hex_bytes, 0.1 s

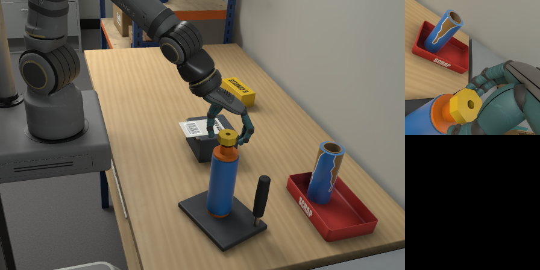R 89 489 769, -1 100 0, 98 1 -18, 49, tips 13 9 104, 20 70 105, 6 70 105. Base. Camera 707, 4 54 84, 100 -8 0

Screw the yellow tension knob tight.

8008008008037F657263E800800800800800800800800800800800800
